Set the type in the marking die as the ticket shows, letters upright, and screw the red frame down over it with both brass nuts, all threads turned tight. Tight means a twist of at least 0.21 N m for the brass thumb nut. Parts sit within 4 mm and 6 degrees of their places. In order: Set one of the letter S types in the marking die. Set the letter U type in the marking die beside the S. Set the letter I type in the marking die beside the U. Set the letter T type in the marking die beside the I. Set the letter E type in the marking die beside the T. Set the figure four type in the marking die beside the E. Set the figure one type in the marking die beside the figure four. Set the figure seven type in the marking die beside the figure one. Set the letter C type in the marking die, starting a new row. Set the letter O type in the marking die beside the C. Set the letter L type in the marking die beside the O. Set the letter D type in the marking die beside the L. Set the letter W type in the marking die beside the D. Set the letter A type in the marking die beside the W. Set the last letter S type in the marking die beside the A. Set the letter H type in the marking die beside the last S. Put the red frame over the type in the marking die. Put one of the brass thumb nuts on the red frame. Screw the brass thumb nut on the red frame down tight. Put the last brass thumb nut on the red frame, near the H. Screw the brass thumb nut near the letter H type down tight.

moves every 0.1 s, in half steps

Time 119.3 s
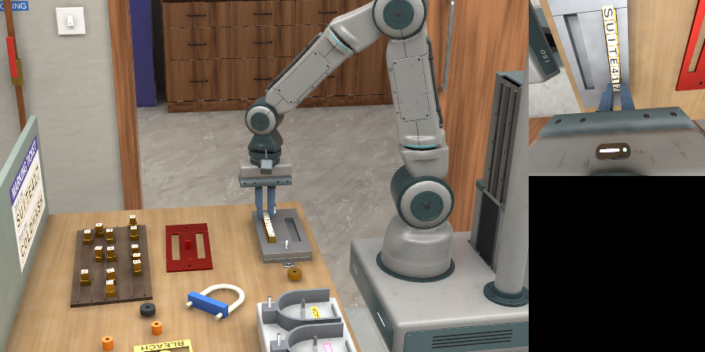C522 R498675615500600500401500487012e561558598

R500504500500500500509
R500502500
hold
R500494500
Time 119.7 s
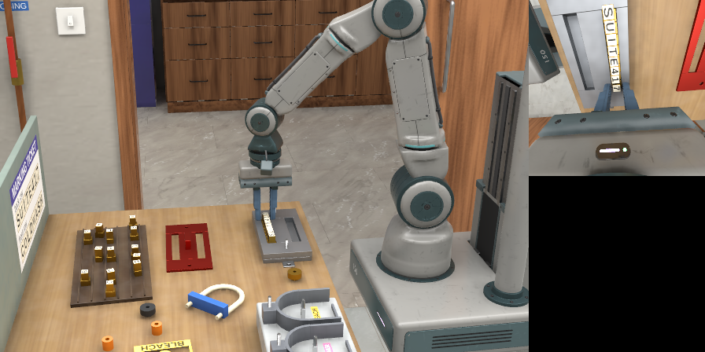C522 R498675615500600500401500487021e561558598

R500478500
R496456496500502500500
R480438484500510500500
R459434467500520500500
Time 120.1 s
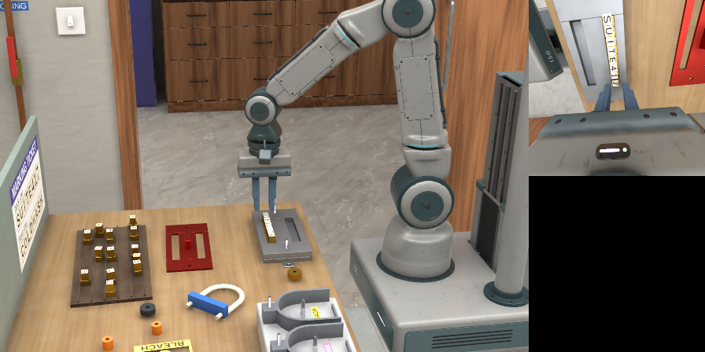C522 R496667614500600500401500490021e566557597

R433454446500532500500
R414480428500544500500
R402498418500550500500
R400502418500550500500
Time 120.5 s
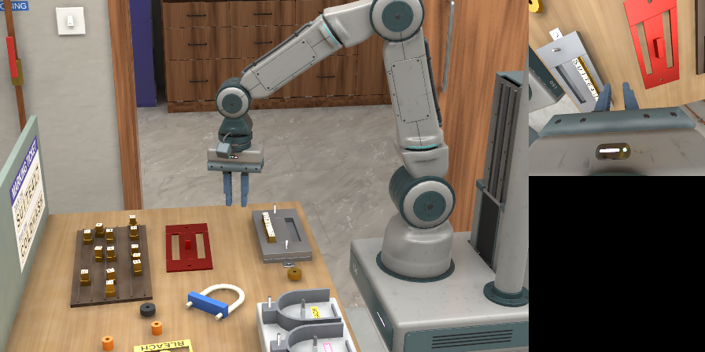C522 R480661600500600500402500518021e556559595

R402500418500550500500
R400500420500552500500
R400500418500552502500e419536454
R400502418500550502500e421542450
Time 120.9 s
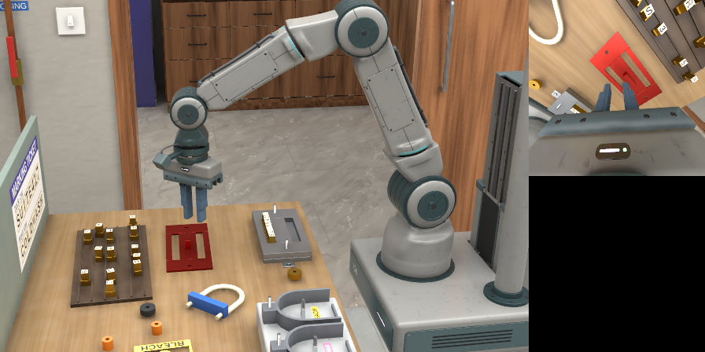C522 R460661583501600500414500552021e539565587

R402500418500550502500e421548448
R400500420500550502500
R402500420498550502500
R404502420500550502500
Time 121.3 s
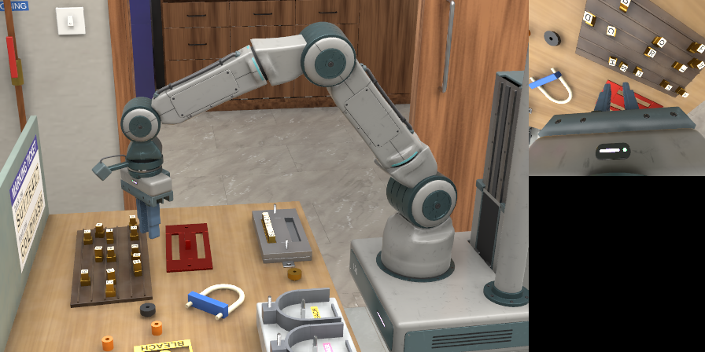C522 R440661566500600500438500578021e523576577

R410508426500546502500
R421514434500538502500
R445524457498522500500
R469528475498510500500
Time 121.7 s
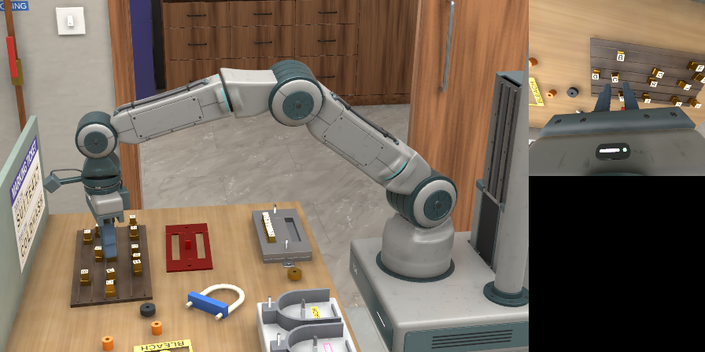C522 R424664553501600500460500592021e509591569

R488520492
R498508498500500502500
R500500500
hold
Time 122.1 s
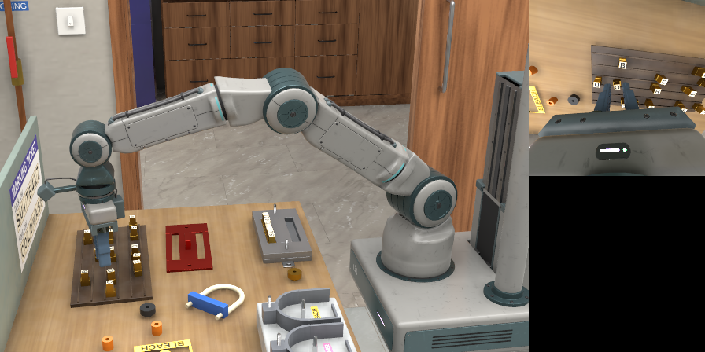C522 R422666552500600500461500592021e507594568

hold
hold
hold
R510510504
R520520508500498500500
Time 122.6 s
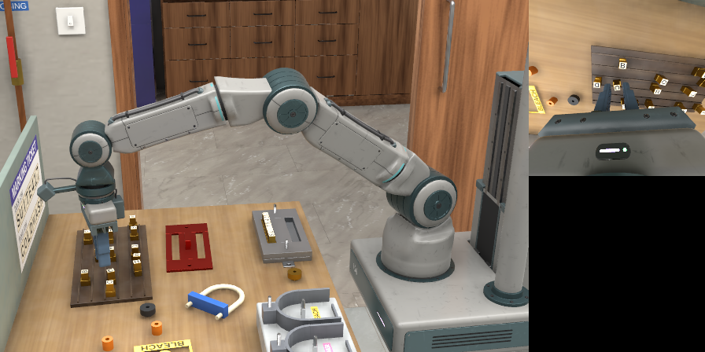C522 R423667552500600500461500592021e508593568

R520526508
R512528506
R506530502
R502524502
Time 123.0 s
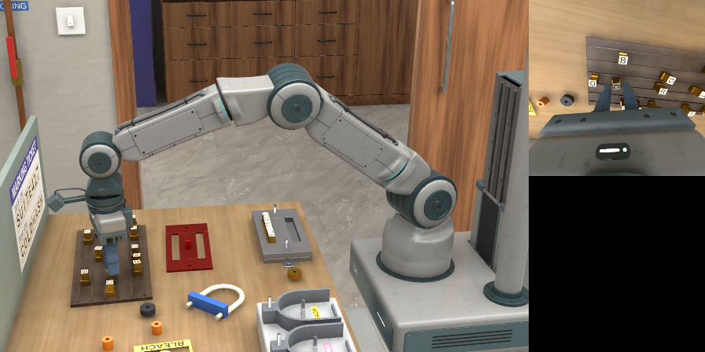C522 R426672553500600500461500592021e509591569

R502514500
hold
R500500500
hold
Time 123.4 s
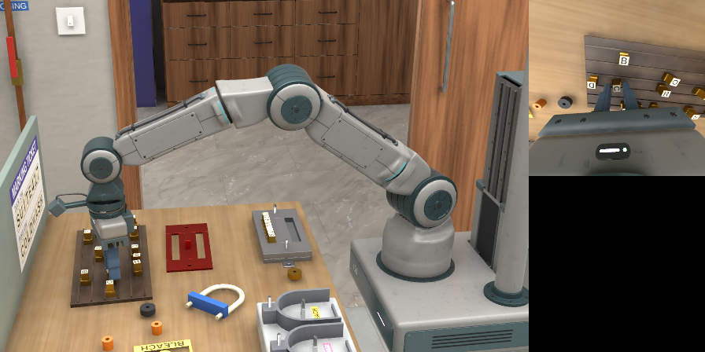C522 R426675553500600500461500592021e509592568

R500500500500500500479
R500500500
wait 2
R500496500
R502474502
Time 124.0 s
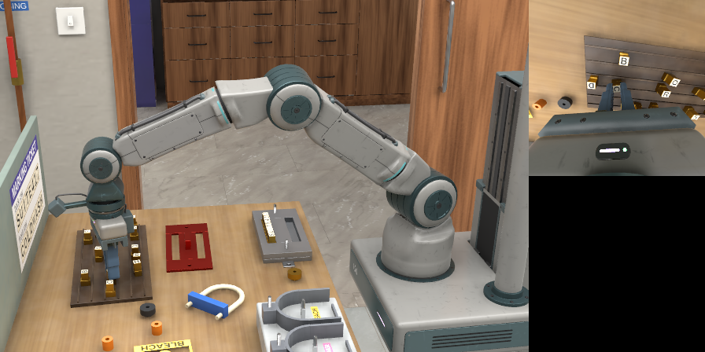C522 R426675553500600500461500592012e509592568

R508450504500496500500
R532434515500486500500
R563434527500472500500
R597454544500458500500
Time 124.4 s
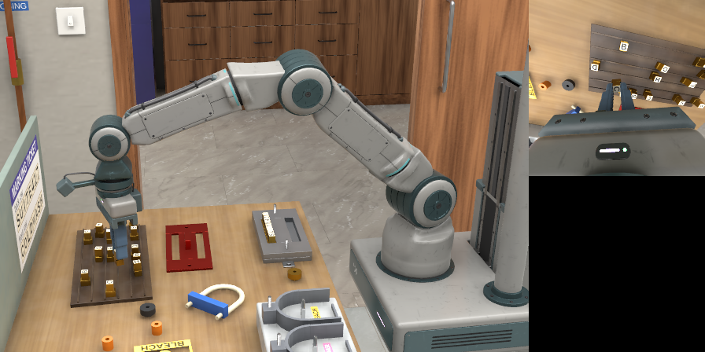C522 R432663556500600500452500587012e516583572

R619480553500450500500
R627498557500446498500
R629500555500444498500
R629500557500444498500
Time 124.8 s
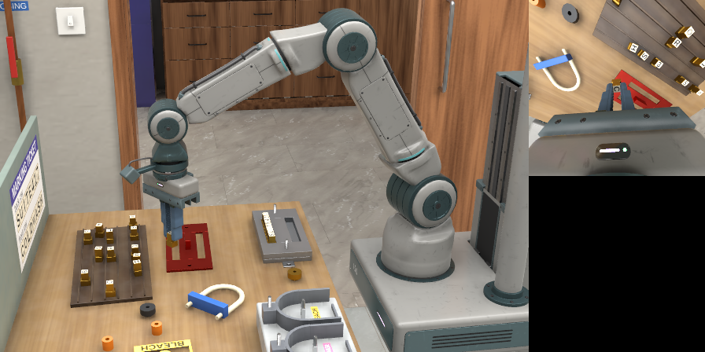C522 R457661567499600500423500564012e536567582

R629500557500444498500
R629498557500446498500
R629498557500444498500
R629498557500444500500
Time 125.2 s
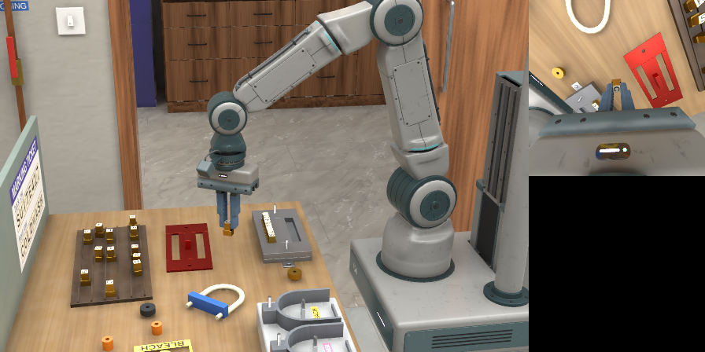C522 R483661579500600500404500529012e559558591

R627500557500446500500
R621504553500450498500
R609508548500456498500
R577520534502470498500
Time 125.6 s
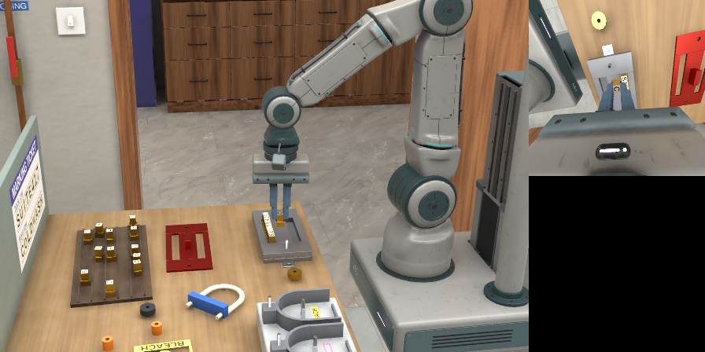C522 R508662590499600499400499493012e582556598

R546528521502486498500
R518522508500496498500e502500510
hold
hold
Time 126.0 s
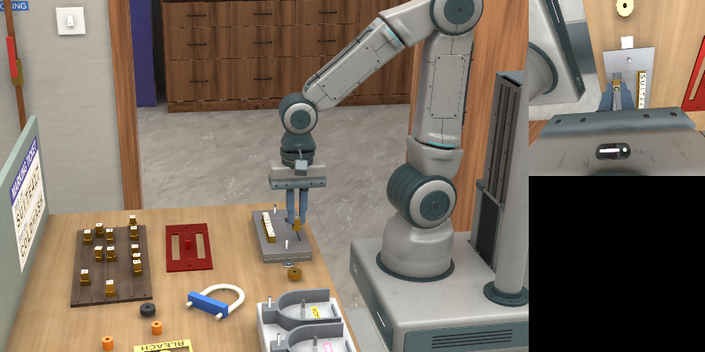C522 R514666593500600500401500487012e585556600

R498500500
hold
hold
hold
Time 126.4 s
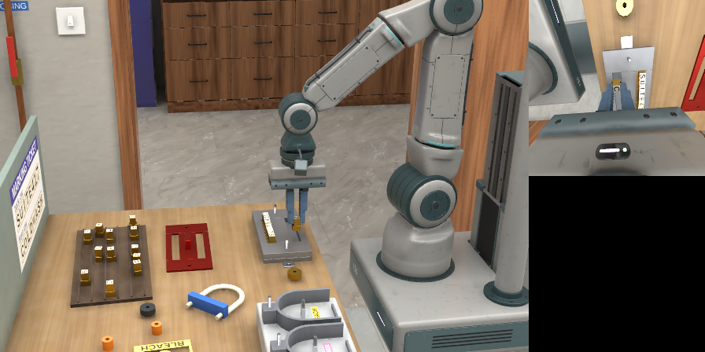C522 R514666593500600500401500487012e585556600

R498516498
R498530498
R498534496
R500526496
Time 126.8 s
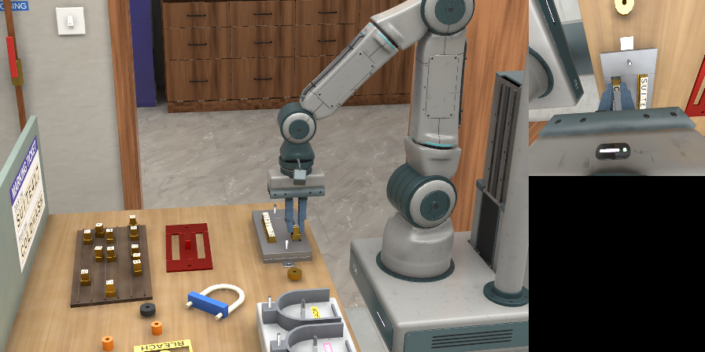C522 R514671592500600500401500487012e581556599

R500520496
R500518494
R500512496
hold
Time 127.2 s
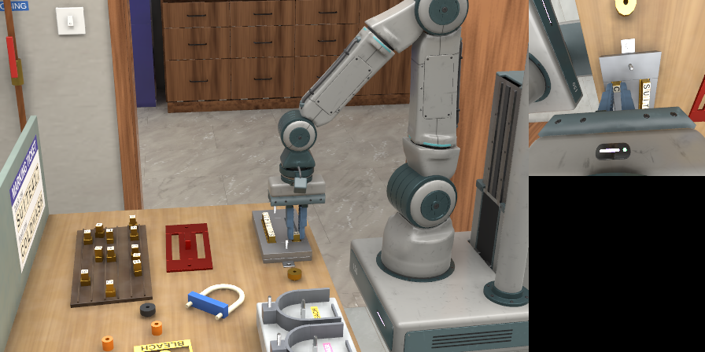C522 R514675591500600500401500487012e578556598

hold
R500500500500500500510
R500500500500500500509
hold
R500500500
R500496500
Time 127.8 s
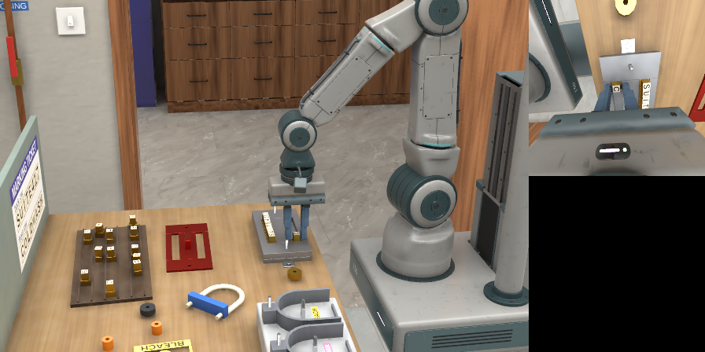C522 R514675591500600500401500487021e578556598

R498476500
R494454500500504500500
R470438495500514500500
R440436491502528500500
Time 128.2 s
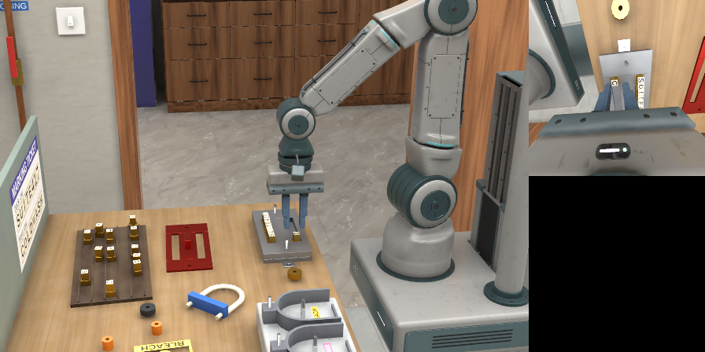C522 R512666591500600500400500491021e582556599

R404458486502544500500
R380484481500556500500
R368500479500562500500
R366502481500562500500
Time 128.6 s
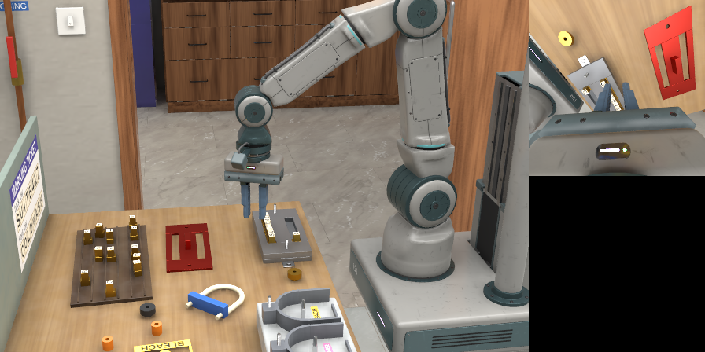C522 R489661587500600500404500527021e564557593

R368500481500562502500
R366502481500562502500
R368502479500562502500
R368502479500562502500
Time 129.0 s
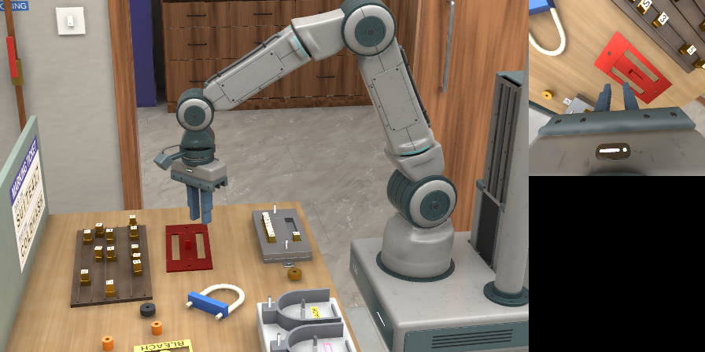C522 R462661583501600500425501566021e541564587

R368500481500562502500
R366500479500562502500
R366500479500562502500
R368502479500560502500
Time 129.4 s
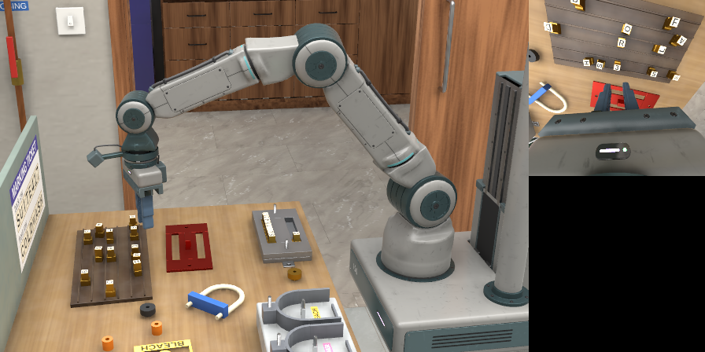C522 R435661579500600500460500592021e519578580

R378506481500554502500
R394514484500546502500
R428524490500530502500
R458532495
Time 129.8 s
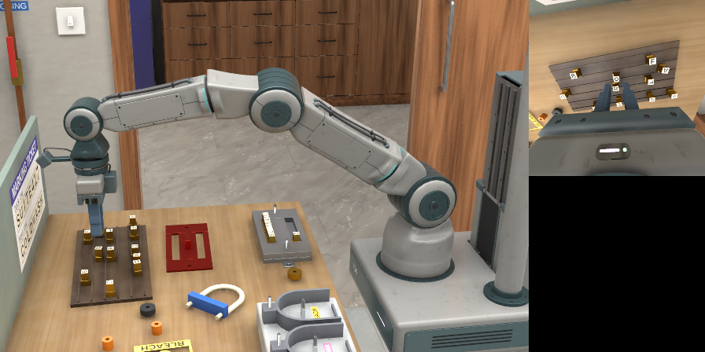C522 R414664575500600500491500600021e501598578

R482522498
R494508500500500500500
hold
hold
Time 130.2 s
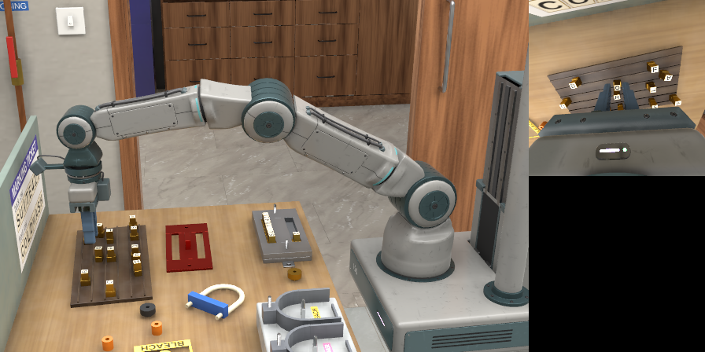C522 R412667575500600500493500600021e499601578

hold
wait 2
R508518500
R514534502500498500500
R512540502
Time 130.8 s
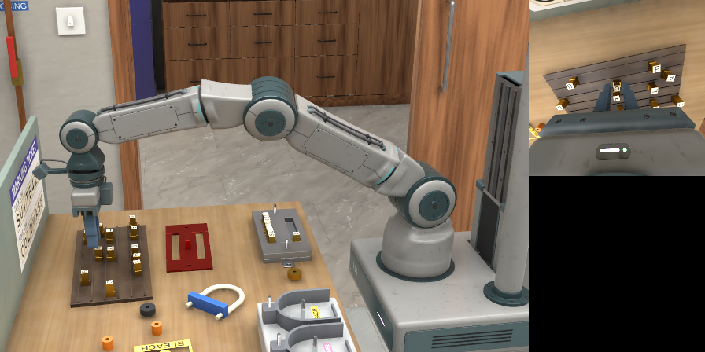C522 R413670575500600500492500600021e500600578

R504532500
R500522500
hold
hold
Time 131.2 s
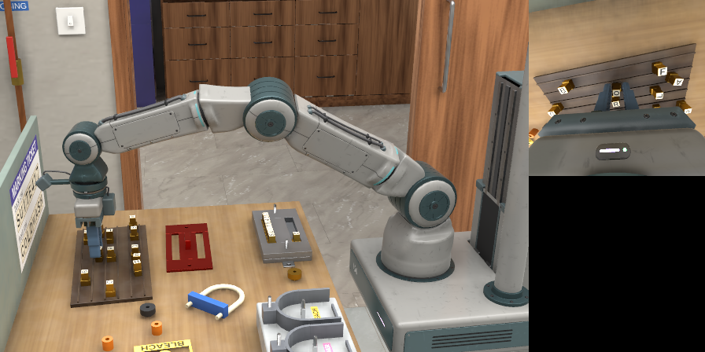C522 R413675575500600500492500600021e500600577

hold
R500500500500500500479
hold
hold
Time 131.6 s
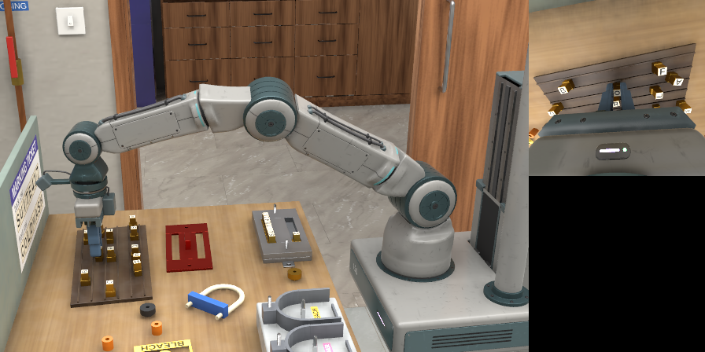C522 R413675575500600500492500600012e500600577

hold
R502488500
R502466500
R516442502500508502500
R540432509500520502500e544444491
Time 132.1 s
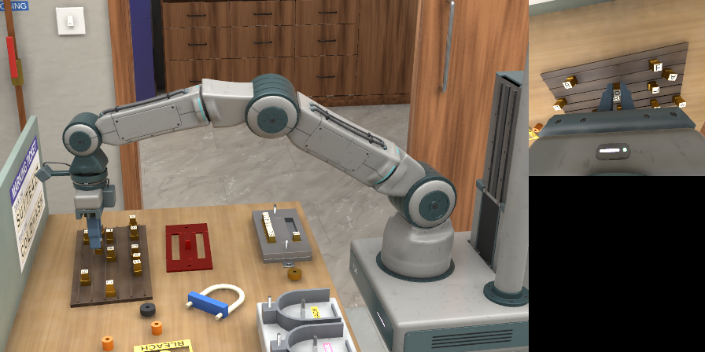C522 R414670575500600500492500600012e501597578

R576440516500534500500
R606466520500546500500
R623488525500554500500
R629498527500558498500
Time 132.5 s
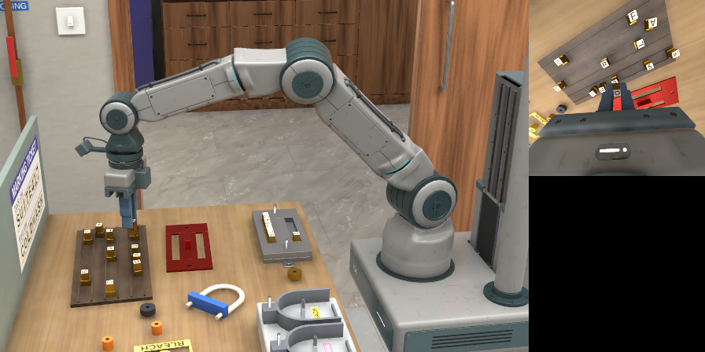C522 R434661579499600500523501597012e519579576

R629500527500558498500
R629500527500558498500
R629498527500558498500
R629500527500558498500
